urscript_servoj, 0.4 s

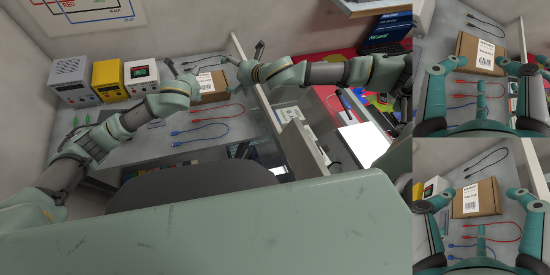R joints 78 54 -102 113 33 -48 -119, 599 -204 166, 74 29 -60, -36 -59 -73, 102, tips 0 -59 147, 50 29 147, -52 31 147. L joints 48 14 -66 109 38 -99 -117, 574 -38 166, 76 -24 -60, 40 -56 73, 58, tips 0 37 147, 32 -18 147, -32 -19 147. Torso joints 493. Base. Head -10 62. Camera 89 -12 649, 45 -8 -89, -17 -99 0
servoj([1.3539, 0.9368, -1.7830, 1.9780, 0.5795, -0.8400, -2.0772]) # right
rq_move(72) # right
set_thumb([0.000, -0.059, 0.147]) # right
set_index([0.050, 0.029, 0.147]) # right
set_middle([-0.052, 0.031, 0.147]) # right
servoj([0.8427, 0.2406, -1.1587, 1.9070, 0.6581, -1.7290, -2.0471]) # left
rq_move(151) # left
set_thumb([0.000, 0.037, 0.147]) # left
set_index([0.032, -0.018, 0.147]) # left
set_middle([-0.032, -0.019, 0.147]) # left
set_torso([0.493])
set_base([0.000, 0.000, 0.0000])
set_head([-0.1680, 1.0889])

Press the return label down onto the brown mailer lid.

servoj([1.3347, 1.1165, -1.7139, 2.2942, 0.5979, -1.0943, -1.8346]) # right
rq_move(51) # right
set_thumb([0.000, -0.063, 0.147]) # right
set_index([0.056, 0.032, 0.147]) # right
set_middle([-0.055, 0.032, 0.147]) # right
servoj([0.7204, 0.2789, -1.0171, 2.2404, 0.7812, -2.1568, -1.7944]) # left
rq_move(128) # left
set_thumb([0.000, 0.043, 0.147]) # left
set_index([0.037, -0.022, 0.147]) # left
set_middle([-0.037, -0.021, 0.147]) # left
set_base([0.000, 0.000, -0.0006])
